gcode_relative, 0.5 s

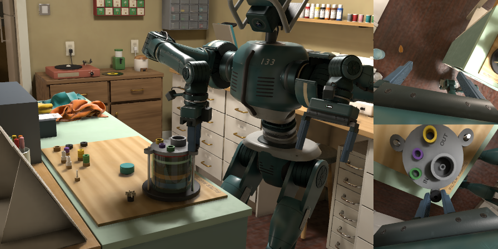R 449 61 166, 0 -1 -100, -91 -41 1, 26. L 359 407 220, 34 0 -94, 0 -100 0, 110. Base. Camera 1332 928 575, -67 -69 -27, -72 70 2

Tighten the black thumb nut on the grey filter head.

T1 G91 G1 X-0.3 Y-0.2 Z-0.3 A0.5 B-0.6 C-63.8 S17.3
